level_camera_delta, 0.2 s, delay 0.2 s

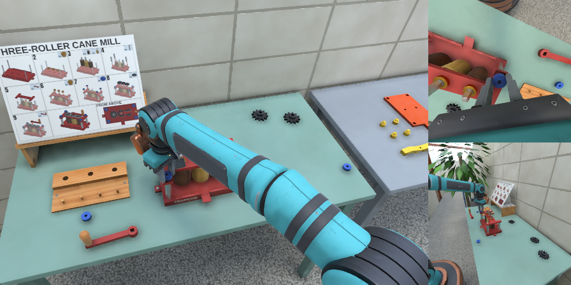R -115 731 570, 0 100 0, -65 0 -76, 28. Camera 869, 3 72 69, 100 -4 0

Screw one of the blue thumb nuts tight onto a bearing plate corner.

R500500500500622500472
